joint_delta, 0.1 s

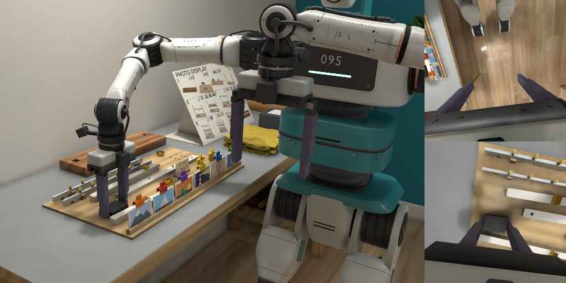R joints 85 77 -107 99 -95 68 111, 400 -447 22, 0 0 -100, -100 -5 0, 62. L joints 103 11 -86 85 102 -98 76, 440 -5 262, 0 0 -100, 0 100 0, 128. Torso joints 343. Base. Camera 1204 331 574, -81 -49 -31, -53 85 3

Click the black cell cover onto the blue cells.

R505506505506501510499490 L500500500500500500500500 B500500500
